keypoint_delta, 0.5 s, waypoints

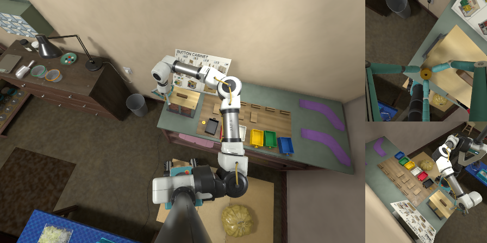R -115 863 490, 0 100 0, 99 0 -16, 33, tips 0 -23 167, 19 11 167, -20 11 167. Base. Camera 1026, 0 94 35, 100 0 0

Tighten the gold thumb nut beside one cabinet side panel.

R500499500531500438468500562t500500500i500500500m500500500 B500500500
